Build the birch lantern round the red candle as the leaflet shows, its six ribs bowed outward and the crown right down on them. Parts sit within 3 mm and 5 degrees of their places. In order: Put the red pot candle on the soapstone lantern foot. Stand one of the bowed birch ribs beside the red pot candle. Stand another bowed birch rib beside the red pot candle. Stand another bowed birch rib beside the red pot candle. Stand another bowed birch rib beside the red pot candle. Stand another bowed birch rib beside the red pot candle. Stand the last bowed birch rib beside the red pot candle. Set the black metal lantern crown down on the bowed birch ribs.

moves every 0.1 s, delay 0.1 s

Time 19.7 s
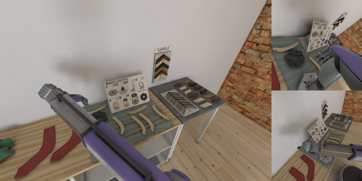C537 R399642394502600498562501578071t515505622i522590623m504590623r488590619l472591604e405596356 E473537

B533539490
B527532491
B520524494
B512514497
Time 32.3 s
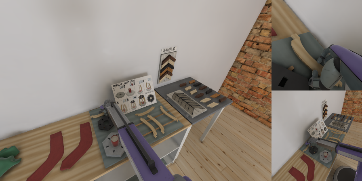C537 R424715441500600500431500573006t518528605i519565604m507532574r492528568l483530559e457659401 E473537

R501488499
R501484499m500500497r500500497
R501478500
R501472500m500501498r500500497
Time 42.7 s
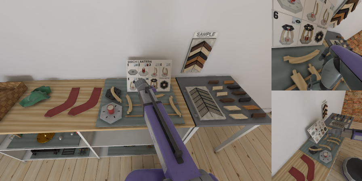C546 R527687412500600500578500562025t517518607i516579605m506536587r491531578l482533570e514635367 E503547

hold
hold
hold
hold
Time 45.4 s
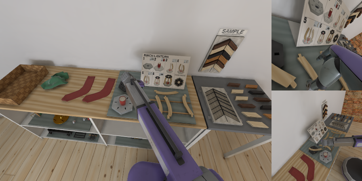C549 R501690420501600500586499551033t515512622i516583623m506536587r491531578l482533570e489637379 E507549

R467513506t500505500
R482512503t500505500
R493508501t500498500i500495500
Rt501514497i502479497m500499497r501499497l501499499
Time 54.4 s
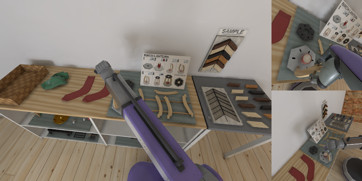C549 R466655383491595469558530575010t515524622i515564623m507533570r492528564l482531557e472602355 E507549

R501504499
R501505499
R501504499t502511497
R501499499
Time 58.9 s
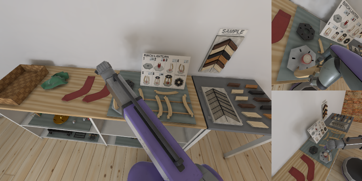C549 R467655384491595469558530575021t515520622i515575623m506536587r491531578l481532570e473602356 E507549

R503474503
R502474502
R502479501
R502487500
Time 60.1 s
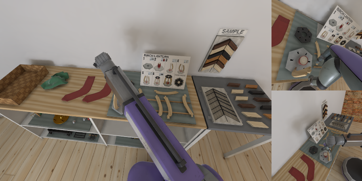C549 R467644385491595469558530575024t515518623i515578623m506536587r491531578l481532570e473593357 E507549

Rt500475500i500524496
Rt500479499i500519496
hold
hold
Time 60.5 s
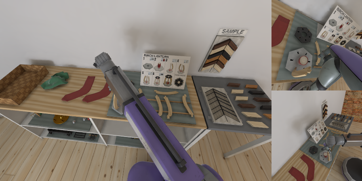C549 R467644385491595469558530575062t515492623i515603619m506536587r491531578l481532570e473593357 E507549

hold
R504499503501496500500i500499500
R508499508502490500500t500504500i500496501
R514499514503481500500t500507500i500493502
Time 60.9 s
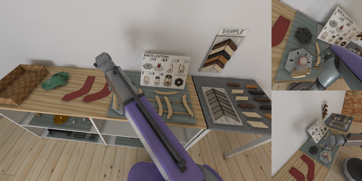C549 R469644387493595470553529580063t515491622i515602619m506536587r491531578l481532570e474593357 E507549

R518500519504474500500t500510500i500491503
R521502523504470500500t500510499i500491502
R522505523505468501500t500510496i500490496
R522509522505467501500t500511489i500489490
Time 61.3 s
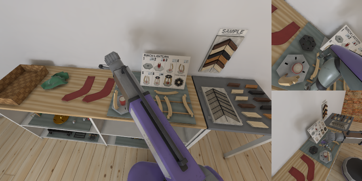C549 R477646397505597474515525596044t515504621i515590621m506536587r491531578l481532570e486595360 E507549

R521513521505468502500t500510487i500489485
R521518522505468503500t501510489i501491488
R521522521505468503500t501506494i501497493
R521528520504468503500t501505496i501497497
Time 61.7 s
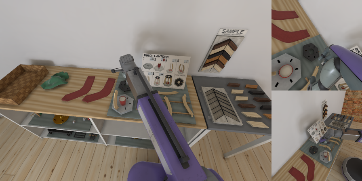C549 R485653406512598485468518593026t516516608i516578606m506536587r491531578l481532570e501602366 E507549

R520532519504467504500t500503499
R520535519503468505500t500510498i501491497m500499497r500499497l501500498
R520536519503468505500t500502500i500498500m500500499r500500499l501500501
R520537519502468505500t501507498i501493498m500499498r500500497l501500499
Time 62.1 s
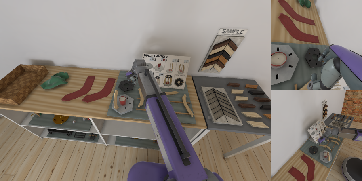C549 R494668415512599495427512568016t516524606i517573604m506536585r491531577l482532569e516615377 E507549

R520536519501468505500t500496500i499503501m500501502r500501501l500501502
R520536520501467505500
R520536519501468505500r500500501
R520536519500468505500
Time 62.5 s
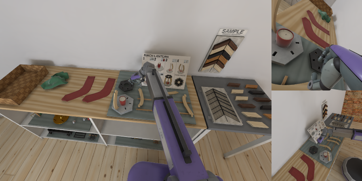C549 R501684424506600501404505526021t516520606i517575605m506536587r491532578l482533570e529631395 E507549

R520536519499469504500
R517533518499475504500
R514528515499482503500
R511522510499490501500
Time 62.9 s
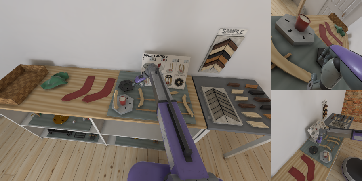C549 R508699432500600500401500488021t516520606i517576605m506537587r491531578l482533570e537645414 E507549

R507513505500496500500
R504506501
hold
hold
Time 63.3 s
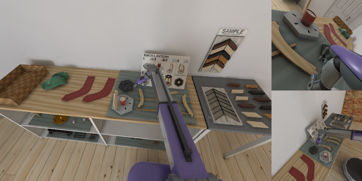C549 R510703434500600500401500484021t516520606i517576605m506537587r491531578l482533570e538649417 E507549

hold
hold
hold
R500498499
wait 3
R501504498
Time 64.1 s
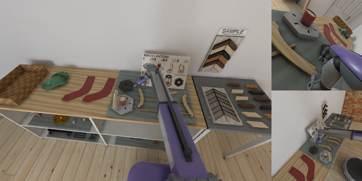C549 R510703434500600500401500485021t516520606i517576605m506537587r491531578l482533570e538648417 E507549

R502511498
R502514498500501500500
R501513498
R501510498
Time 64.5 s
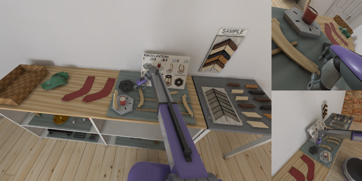C549 R510708433500600500401500485021t516520606i517576605m506537587r491531578l482533570e538653416 E507549

R501506499
R501502499
hold
Rt500501499i500499500
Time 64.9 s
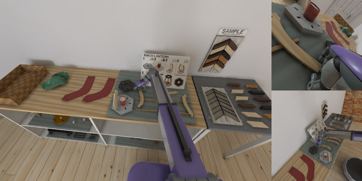C549 R510711433500600500401500485021t516520606i517576605m506537587r491531578l482533570e538655416 E507549

Rt501504498i501495500
hold
Rt501505499i501495500
Rt500505500i500495500
Rt500504500
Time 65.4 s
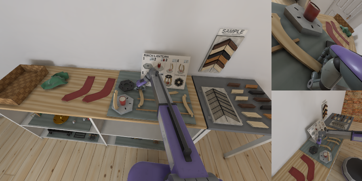C549 R510711433500600500401500485014t517525604i518570605m506537587r491531578l482533570e538655416 E507549

Ri500496500
Rt500499499i500499499m500500499l501500500
Rt500502499i501496498m500499497r500499497l501499498
Rt500505498i501494497m500498496r500499496l502499496
Rm500498496r500499496
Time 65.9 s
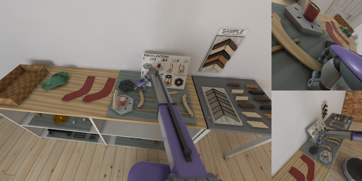C549 R510711433500600500401500485010t517526604i518568605m506536584r492531576l482532568e538655416 E507549

Rt501506498i501493498m500498496r500499496l502499496
Rt501506498m500498496r500499496l501499496
Rm500499496r500499496l501499496
Rm500499496r500499496l501499496
Rm500499496r500499496l501500496
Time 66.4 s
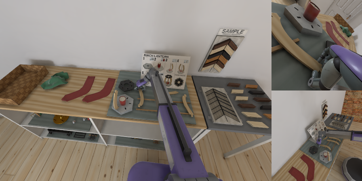C549 R510711433500600500401500485009t517527604i518567605m507533579r492529572l483530563e538655416 E507549

R500494499m500499496r500499496
R501488499m500499496r500499496
R503485498500502500500m500499496r500500496l500501498
R507485498500505500500
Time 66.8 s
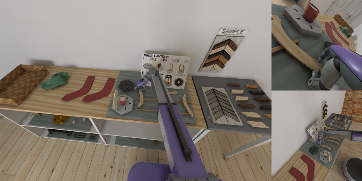C549 R510708433500600500401500486008t518527604i518567605m507532574r492528568l484530559e539652416 E507549

R514490496500511500500m500500497r500500497
R519496494500517500500r500500497
R522499492500520500500
R522499490500520500500
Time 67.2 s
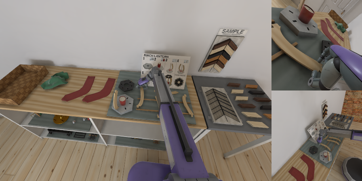C549 R516705432500600500400500505008t518527604i518567605m507532571r492528565l483531557e546650408 E507549

R521498487500520500500
R520498485500519500500
R517500485500517500500
R514503487501514500500
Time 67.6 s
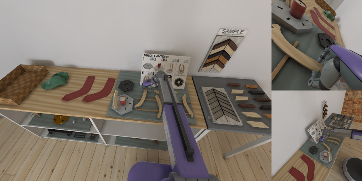C549 R525705427500600499406500533008t518527604i518567605m507532570r492529565l483531557e552650395 E507549

R508505492501508499500
R503507497t500505498i501495498
R500505499t500502499i500498499r500500499
R500502499500500500500t500499500i500501500r500500501
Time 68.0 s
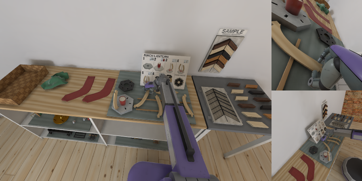C549 R527708424500600500410500543008t518527604i518567605m507532570r492529565l483531557e553652391 E507549

Rr499500500
Rt500498500i500501500r500500499
Ri500501500r500500499
Rt499497500i499504500m500501504r500500503l500500502
